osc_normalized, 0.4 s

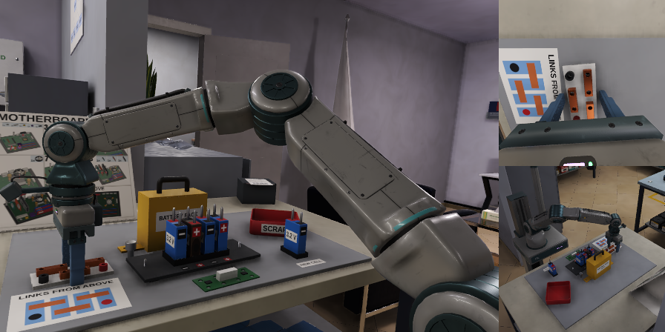R 555 340 20, 0 0 -100, 100 10 0, 66. Base. Camera -85 383 289, 85 -52 -12, -52 -85 6

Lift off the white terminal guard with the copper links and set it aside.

[0.001, -0.006, 0.050, 0.000, 0.000, 0.000, -0.20, 0.000, 0.000, 0.000]
